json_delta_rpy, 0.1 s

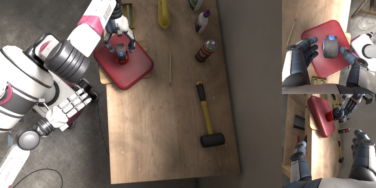R 396 162 176, 6 91 -41, 31 37 88, 126, tips 0 -75 145, 23 74 147, 0 74 147, -23 74 147. L 371 446 164, 44 -36 -82, -63 -78 0, 61, tips 0 40 145, 23 -38 147, 0 -39 147, -23 -39 147. Camera 654 243 1009, -10 12 -99, 76 65 0

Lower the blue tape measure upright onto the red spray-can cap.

{"left": {"position": {"x": -3.8, "y": 6.8, "z": 13.4}}}
